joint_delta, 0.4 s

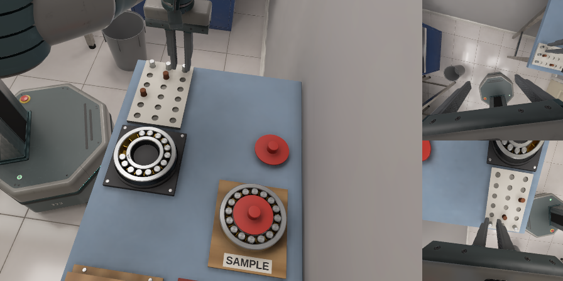R joints 103 51 -115 106 -86 74 -17, 585 -321 55, 0 0 -100, -93 36 0, 22. L joints 109 15 -90 103 -71 91 -93, 520 -13 252, 0 0 -100, 0 -100 0, 128. Torso joints 691. Camera 511 -854 620, 15 48 -87, 97 -23 4

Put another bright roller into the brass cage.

R487477504485497490510500
